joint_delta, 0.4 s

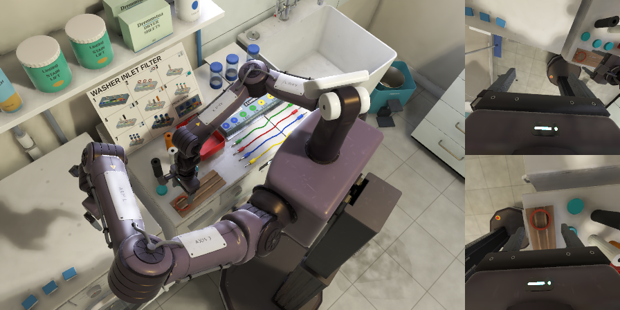R joints 81 -4 -105 79 -65 -7 93, 415 135 90, 3 17 -99, 98 -20 0, 76. L joints -22 128 21 109 -72 30 129, 438 369 326, 0 0 -100, 0 -100 0, 110. Torso joints 851. Base. Camera -34 510 1320, 28 -43 -86, -79 -61 5

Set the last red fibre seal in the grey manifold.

R488469480465521500499500 L498500501501501499501500 T501 B500500500
